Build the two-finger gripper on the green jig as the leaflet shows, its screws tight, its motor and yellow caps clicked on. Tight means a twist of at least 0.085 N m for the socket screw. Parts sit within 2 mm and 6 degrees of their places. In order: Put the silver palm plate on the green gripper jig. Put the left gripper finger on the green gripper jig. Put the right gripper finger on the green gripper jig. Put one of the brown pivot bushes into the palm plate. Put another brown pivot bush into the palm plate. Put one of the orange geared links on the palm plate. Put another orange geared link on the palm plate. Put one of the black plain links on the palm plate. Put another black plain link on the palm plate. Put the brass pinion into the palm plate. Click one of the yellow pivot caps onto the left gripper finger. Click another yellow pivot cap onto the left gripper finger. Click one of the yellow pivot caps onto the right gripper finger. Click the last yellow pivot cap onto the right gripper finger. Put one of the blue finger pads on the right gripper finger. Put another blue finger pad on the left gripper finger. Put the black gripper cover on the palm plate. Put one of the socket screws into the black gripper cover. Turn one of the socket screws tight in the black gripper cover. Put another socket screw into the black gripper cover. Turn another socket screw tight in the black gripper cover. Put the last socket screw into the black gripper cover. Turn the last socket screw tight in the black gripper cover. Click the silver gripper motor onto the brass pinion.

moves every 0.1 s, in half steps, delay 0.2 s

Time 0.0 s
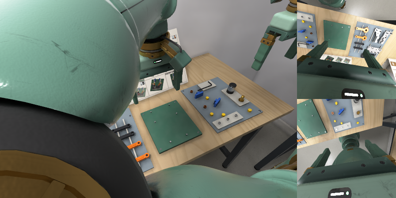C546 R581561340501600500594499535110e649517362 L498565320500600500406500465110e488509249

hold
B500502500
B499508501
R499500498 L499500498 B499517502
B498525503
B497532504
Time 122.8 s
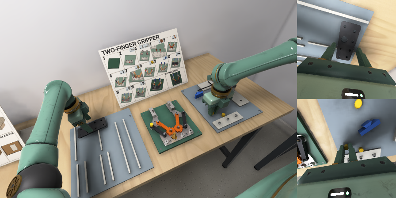C546 R558632351500600500592500539013e627553348 L418628341510599504460500592064e430578269

R500498500
hold
R497498499
R490490497
R477482496
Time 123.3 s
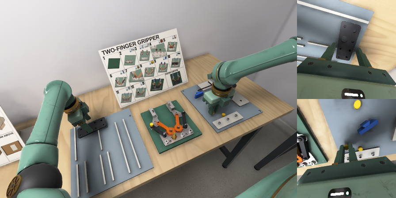C546 R558630351500600500592500539013e627552348 L418628341510599504460500592064e430578269

R447482491
R417486486
R394488483
R382486481
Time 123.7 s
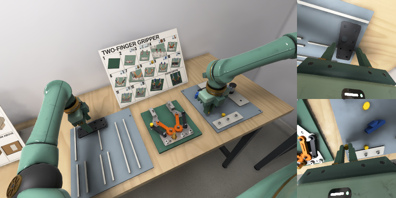C546 R550627350500600500592500539013e621550349 L418628341510599504460500592064e430578269

R379484478
R379484478
R377484479
R380486480
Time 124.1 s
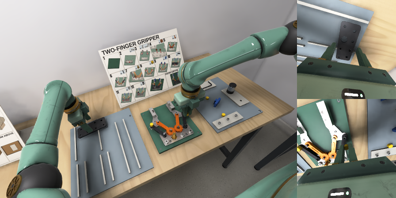C546 R525625346501600500592499539013e597548351 L418628341510599504460500592064e430578269

R396492482
R416500484
R449510492
R478518498
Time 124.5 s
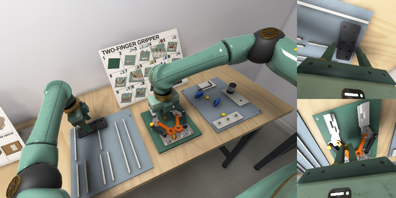C546 R501623341501600499592499539013e573549345 L418628341510599504460500592064e430578269

R494514500
R500504500
hold
hold
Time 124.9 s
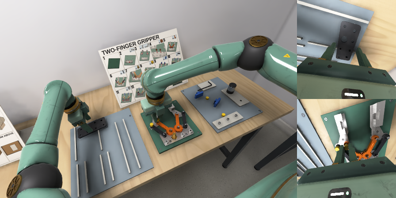C546 R496626341500600500592500539013e566552342 L418628341510599504460500592064e430578269

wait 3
R501506497503498501500
R499512498
hold
hold
